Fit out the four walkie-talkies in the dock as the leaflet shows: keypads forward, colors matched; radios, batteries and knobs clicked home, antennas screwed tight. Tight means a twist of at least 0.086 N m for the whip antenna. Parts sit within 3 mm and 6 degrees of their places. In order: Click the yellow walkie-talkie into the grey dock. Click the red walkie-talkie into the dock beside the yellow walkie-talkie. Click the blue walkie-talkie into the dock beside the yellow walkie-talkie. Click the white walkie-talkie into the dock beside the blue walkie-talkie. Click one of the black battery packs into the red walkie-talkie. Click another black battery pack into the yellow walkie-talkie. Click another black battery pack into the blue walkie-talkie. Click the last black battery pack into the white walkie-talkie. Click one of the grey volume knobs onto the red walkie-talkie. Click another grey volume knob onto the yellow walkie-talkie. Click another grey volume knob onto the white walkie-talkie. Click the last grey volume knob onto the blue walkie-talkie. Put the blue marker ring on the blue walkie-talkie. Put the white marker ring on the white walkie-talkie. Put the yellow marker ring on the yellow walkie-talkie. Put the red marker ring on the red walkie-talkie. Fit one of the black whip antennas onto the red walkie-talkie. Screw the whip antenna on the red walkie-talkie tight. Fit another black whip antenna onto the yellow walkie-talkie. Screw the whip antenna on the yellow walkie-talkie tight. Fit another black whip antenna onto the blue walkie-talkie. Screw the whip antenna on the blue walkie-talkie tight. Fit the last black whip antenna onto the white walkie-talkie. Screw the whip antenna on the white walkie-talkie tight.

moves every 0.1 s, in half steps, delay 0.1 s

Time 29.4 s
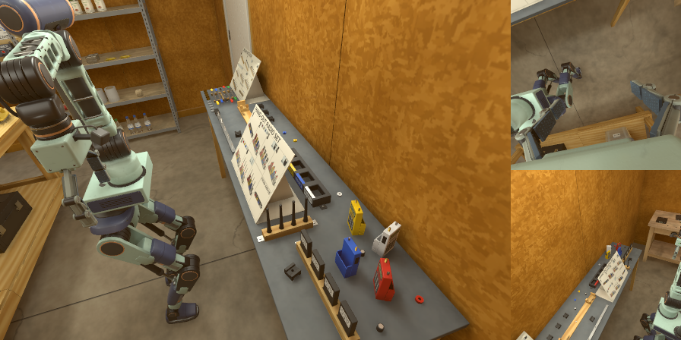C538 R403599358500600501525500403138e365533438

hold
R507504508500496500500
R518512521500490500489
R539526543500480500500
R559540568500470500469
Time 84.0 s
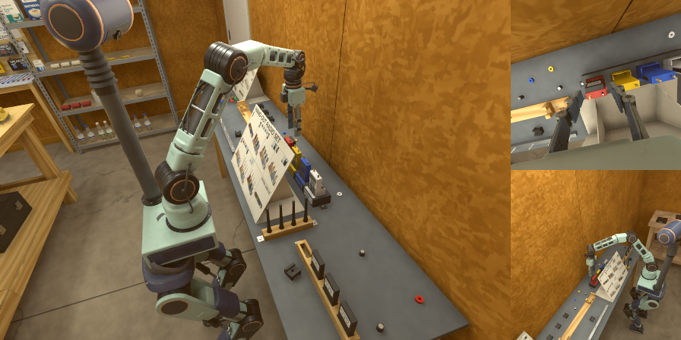C538 R529638500500600501529501404062e477549432

R520448394
R520464382498500502500
R520474376
R518484376
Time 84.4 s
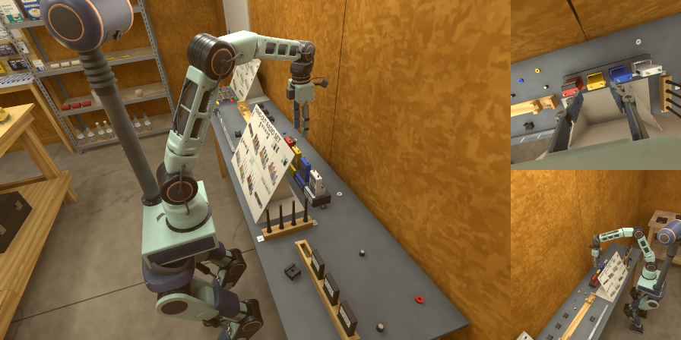C538 R534628477500600501529501404062e471541419

R516490376
R514494372498502500500
R510500374
R508504374
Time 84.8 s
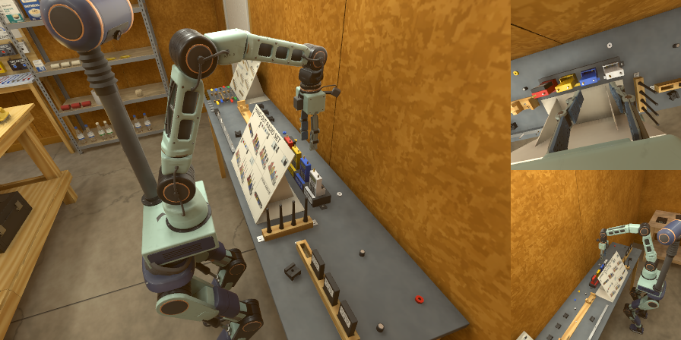C538 R537626449500600501528501404062e463536408

R506508372
R502512372498500502503
R500516370
R498518372
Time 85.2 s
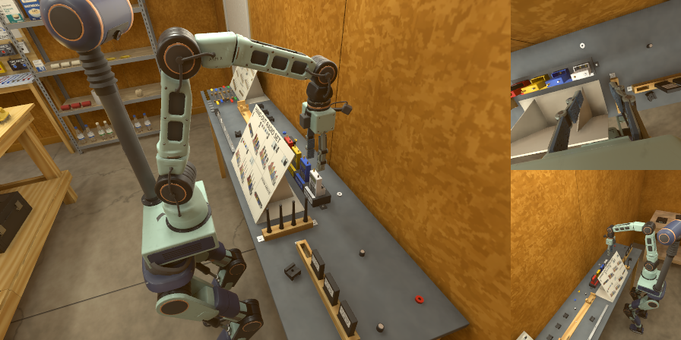C538 R539628422500600501528501404065e457534402

R496522376
R494528378
R490532378
R488538376
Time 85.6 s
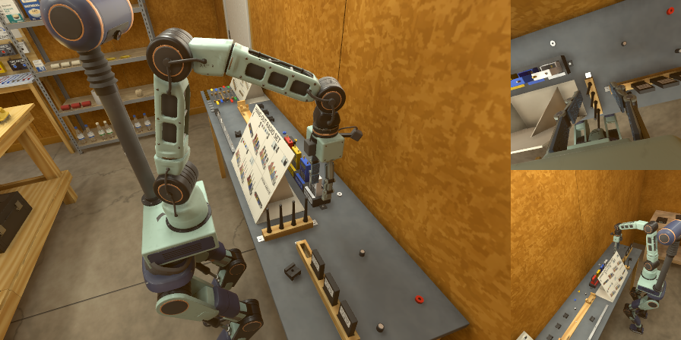C538 R538633394499600501528501404065e455533397

R486542380498502500500e514504468
R486546386
R484550388
R487548408
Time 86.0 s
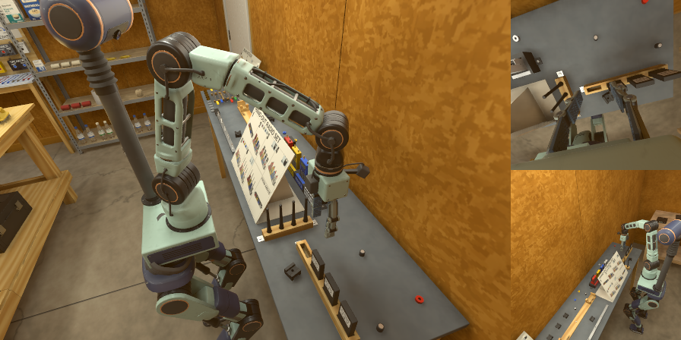C538 R535643368499600501527501404065e458534391

R491536436
R494520466
R498508488
R500500498
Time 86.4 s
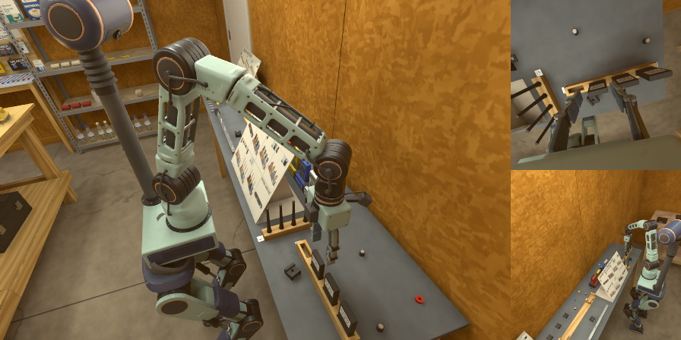C538 R533649356500600501527501404065e462536385

R500498500498500500500
hold
hold
R496518500
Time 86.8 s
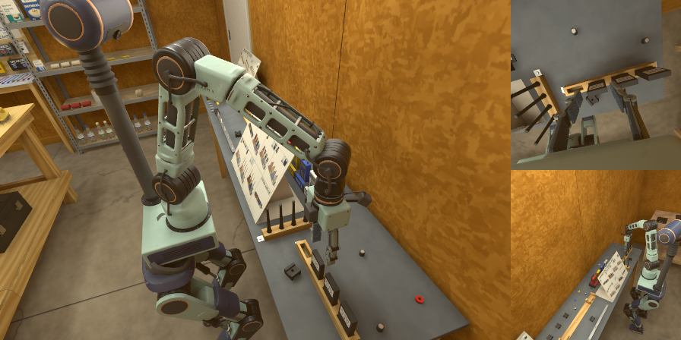C538 R533649356500600500527500404065e462536386

R494536498500498500500
R496544498
R498540498
R498528500
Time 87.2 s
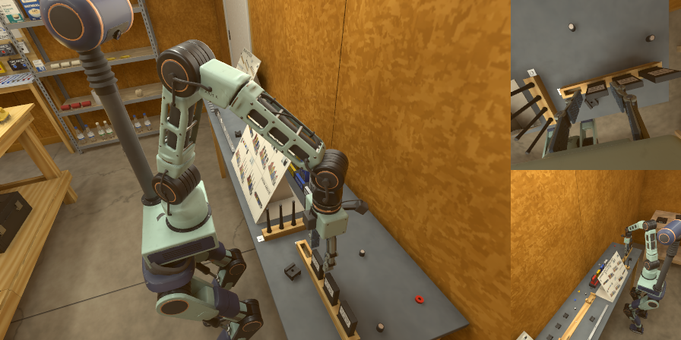C538 R532656356499600500528500404065e464537385

R500514500500498498460
R500504500500498498460
R500502500500500500460
R500500500500502500460
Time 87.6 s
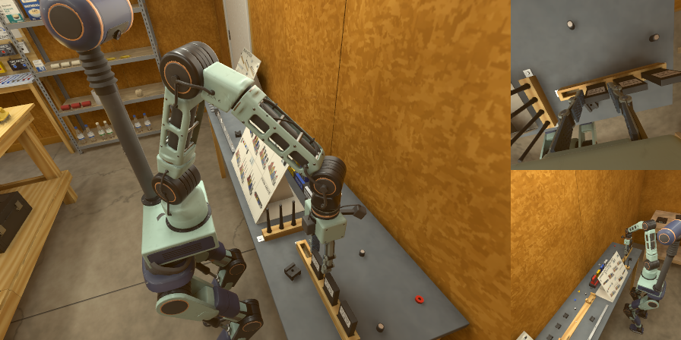C538 R532659356500600500529500404051e466538384

R500500500500500500490
R500500500500500500490
R500498500500500500490
R500484500
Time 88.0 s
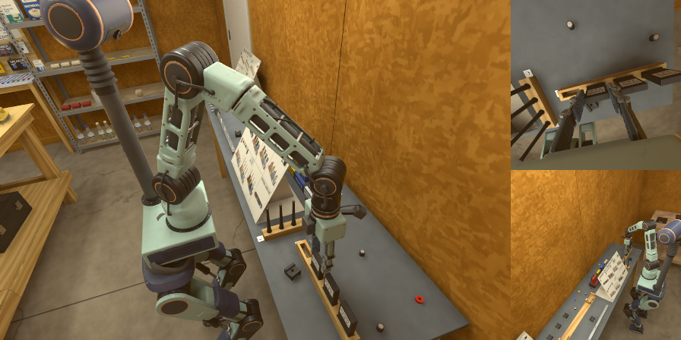C538 R532659356500600500528500404050e466538384

R500466500
R500438502
R502418510
R508406534
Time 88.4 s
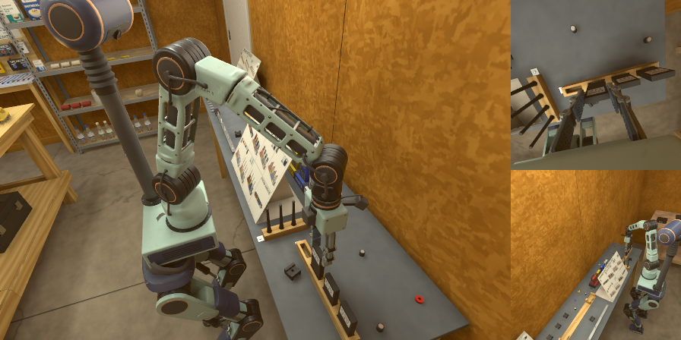C538 R532649356500600500529500404050e462536385

R517406562
R521412586
R523426600
R522440608
